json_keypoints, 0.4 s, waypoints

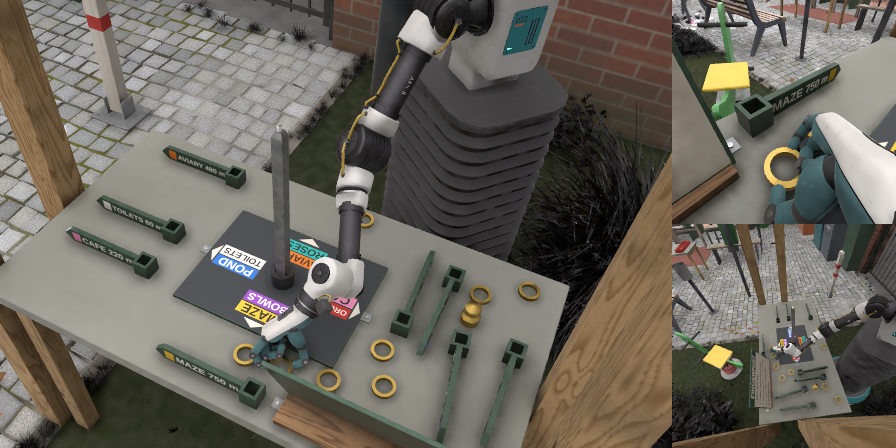R 408 -695 -9, 52 -19 -83, -33 -95 1, 28, tips 16 17 107, 16 76 107, 7 44 71, -10 41 64, -21 39 57. Base. Camera 1068 -907 1187, -61 30 -73, 39 92 4
{"arm": {"points": [345.6, -672.3, 91.1, 416.2, -672.0, -8.8, 400.6, -717.2, -8.5], "thumb": [16.0, 17.0, 107.3], "index": [16.2, 75.7, 107.3], "middle": [6.5, 43.8, 71.1], "ring": [-9.9, 40.8, 63.5], "little": [-20.9, 39.1, 57.0]}, "base": [0.0, 0.0, 0.000]}

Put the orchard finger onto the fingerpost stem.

{"arm": {"points": [344.7, -671.8, 103.1, 413.2, -679.0, 3.6, 402.6, -709.3, 3.6], "thumb": [17.0, 28.1, 104.3], "index": [18.2, 65.9, 104.5], "middle": [6.5, 43.9, 66.4], "ring": [-9.8, 40.7, 59.4], "little": [-20.4, 40.2, 54.0]}, "base": [-0.1, 0.1, 0.000]}
